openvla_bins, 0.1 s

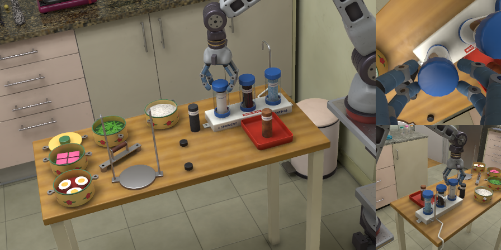R 111 -140 1966, 10 82 56, 95 9 -31, 54, tips 19 -35 146, 18 35 147, -18 35 147, -18 -35 147. Camera 2006, -10 -82 -56

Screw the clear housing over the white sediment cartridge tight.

128 128 128 129 127 127 110 128 128 128 128 128 128 128 128 128 128 128 128
